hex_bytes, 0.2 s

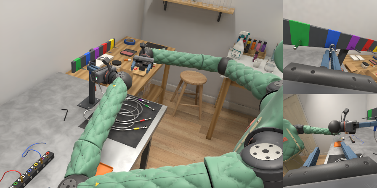R 58 555 1143, -18 0 -98, -98 0 18, 70. L -181 538 1069, -76 8 64, 64 -3 76, 8. Camera 1611, 6 52 85, 99 -12 0

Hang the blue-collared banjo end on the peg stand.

8008008008008008005E38077FC7FF7FE80680F914
